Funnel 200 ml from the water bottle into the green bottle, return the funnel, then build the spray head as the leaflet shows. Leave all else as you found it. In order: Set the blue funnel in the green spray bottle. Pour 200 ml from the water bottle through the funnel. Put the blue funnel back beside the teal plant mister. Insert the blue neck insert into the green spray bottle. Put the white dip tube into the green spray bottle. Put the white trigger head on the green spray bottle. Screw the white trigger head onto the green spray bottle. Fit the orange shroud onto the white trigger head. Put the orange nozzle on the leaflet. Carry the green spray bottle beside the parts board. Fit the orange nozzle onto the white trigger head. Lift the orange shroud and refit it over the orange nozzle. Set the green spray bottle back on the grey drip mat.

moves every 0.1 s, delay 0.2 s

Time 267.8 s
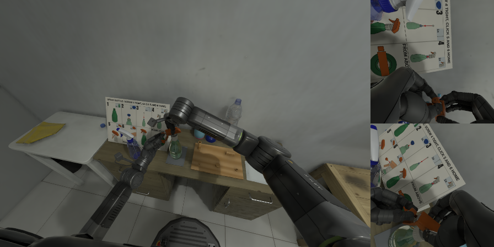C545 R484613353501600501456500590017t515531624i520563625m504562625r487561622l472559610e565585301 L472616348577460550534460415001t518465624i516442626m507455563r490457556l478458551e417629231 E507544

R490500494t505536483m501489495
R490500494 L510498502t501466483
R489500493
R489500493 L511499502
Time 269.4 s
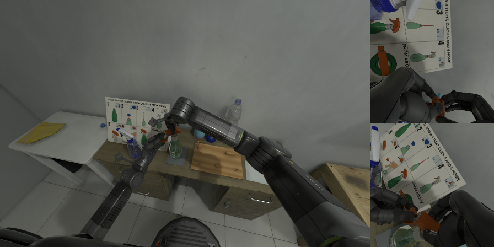C545 R484613352500600500455500589017t515531624i521563625m505562625r487560622l472559610e565585301 L472616348577460550534460415001t519465624i516442626m507455563r490457556l478458551e417629231 E507544

hold
L501499499500498500500
L502499498500495500500
L502499498500493500500t502466483
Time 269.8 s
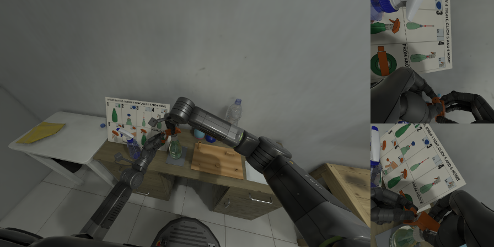C545 R484613352500600500455500589017t515531624i521563625m505562625r487560622l472559610e565585301 L472616348576460551535460415001t519465624i516442626m507455563r490457556l478458551e418629230 E507544

Rt502536483i499480492r501495498 L502499498500493501500
hold
L501499499
hold
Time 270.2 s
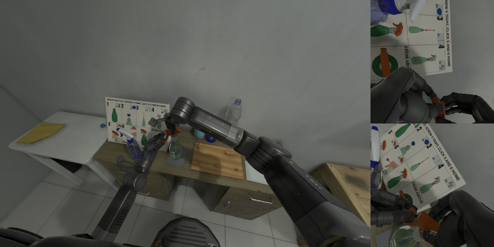C545 R484613352500600500455500589017t515531624i519563625m505562625r488560621l472559610e565585301 L472616348572460557542460419001t519465624i516442626m507455563r490457556l478458551e428632226 E507544

hold
L501499500
Rt501536483r500496499 L502499500
L503499501
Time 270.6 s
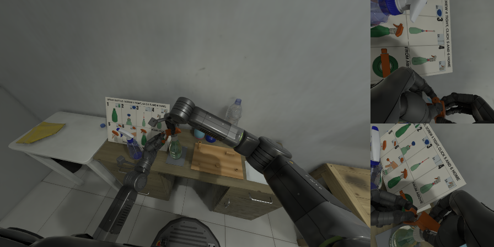C545 R484613352500600500455500589017t515531624i519563625m504562625r488560621l472559610e565585301 L472616348572460557542460419001t519465624i516442626m507455563r490457556l478458551e428632226 E507544

L504499501
L505499501
L505499501
L505499501
